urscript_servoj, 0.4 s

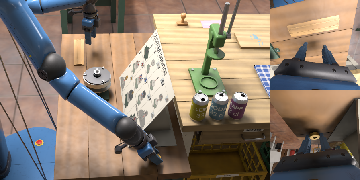R joints 34 27 43 31 -48 -60, 609 -464 21, 56 9 -83, -16 99 0, 33. L joints 1 -7 108 0 -101 -23, 388 223 87, 0 0 -100, 37 93 0, 52. Torso joints 830. Base. Camera 357 -1367 1169, 12 74 -66, 99 -12 6
servoj([0.5854, 0.4767, 0.7456, 0.5430, -0.8324, -1.0394]) # right
rq_move(166) # right
servoj([0.0231, -0.1298, 1.8827, -0.0001, -1.7550, -0.3972]) # left
rq_move(115) # left
set_torso([0.830])
set_base([0.000, 0.000, 0.0000])

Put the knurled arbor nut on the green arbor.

servoj([0.5877, 0.4072, 0.9580, 0.4875, -0.9579, -0.9517]) # right
rq_move(254) # right
servoj([0.0249, -0.1316, 1.8850, 0.0005, -1.7548, -0.3989]) # left
